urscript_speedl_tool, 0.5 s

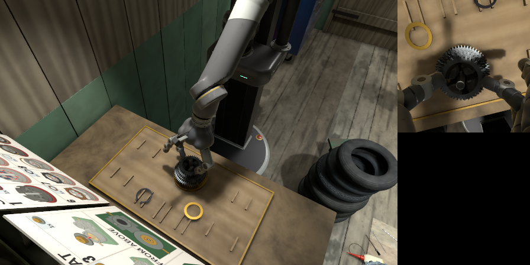R -16 757 490, -19 96 -19, -65 3 76, 58, tips 0 -42 168, 30 95 176, 0 39 168, -30 95 176. Camera 861, 1 77 63, 100 -2 0

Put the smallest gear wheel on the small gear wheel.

speedl(in_tool([0.000, 0.000, 0.005, 0.00, 0.00, 0.00]), a=5)
rq_move(182)
set_thumb([0.000, -0.013, 0.004])
set_index([0.000, 0.000, 0.000])
set_middle([0.000, 0.019, 0.008])
set_ring([0.000, 0.000, 0.000])
